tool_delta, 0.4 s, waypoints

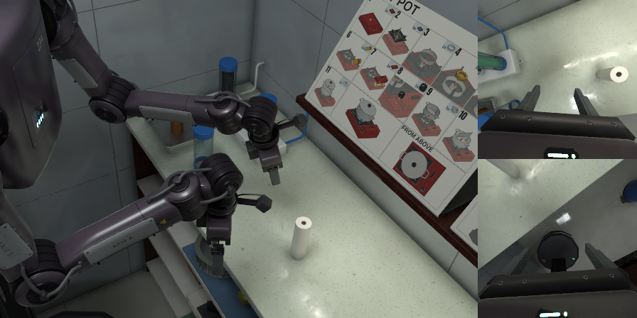R 0 907 717, 0 100 0, 1 0 -100, 110. L 123 897 955, 22 94 25, 21 20 -96, 68. Base. Camera 1082, 3 67 74, 100 -5 0

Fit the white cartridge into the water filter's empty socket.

R500501500500500500500 L541643524465504540500
